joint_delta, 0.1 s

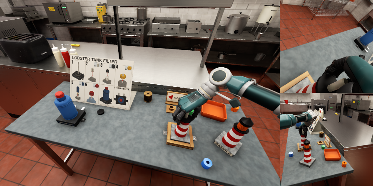R joints 88 59 -90 92 125 -77 -76, 492 -193 951, -1 1 -100, -24 97 1, 53, tips 15 13 124, 23 81 125, 7 81 126, -10 40 66, -21 39 60. Torso joints 666. Base. Camera 139 -2 1397, 77 3 -64, 3 -100 0

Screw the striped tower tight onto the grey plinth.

R494434514428508364335501t500501500i501500500m500500500r500500500l500500500 B500500500
